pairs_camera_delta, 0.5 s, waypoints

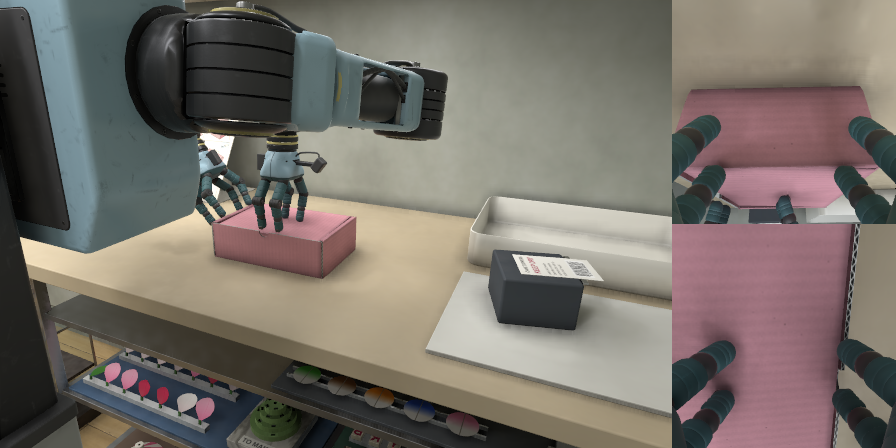R -106 -11 894, -4 96 27, -42 23 -88, 63, tips 18 -38 131, 19 41 131, -19 41 131, -19 -42 131. L -232 -33 998, 53 85 4, 44 -31 85, 79, tips 19 48 131, 19 -47 131, -19 -48 130, -19 43 131. Base. Camera 1223, 1 -95 -33

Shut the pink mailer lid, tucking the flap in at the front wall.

R: position x=+51 y=-7 z=+28 rotation rx=-0.2 ry=+0.0 rz=+0.2 grip=+6 thumb thumb_x=+0 thumb_y=-6 thumb_z=+0 index index_x=+0 index_y=+0 index_z=+0 middle middle_x=+0 middle_y=+0 middle_z=+0 ring ring_x=+0 ring_y=+1 ring_z=+1 | L: position x=+51 y=-3 z=+27 rotation rx=-0.7 ry=-0.3 rz=+0.8 grip=+1 thumb thumb_x=+0 thumb_y=+0 thumb_z=+0 index index_x=+0 index_y=+0 index_z=+0 middle middle_x=+0 middle_y=+1 middle_z=+1 ring ring_x=+0 ring_y=+8 ring_z=+1 | base forward=+0 left=+0 turn_left=+0.0
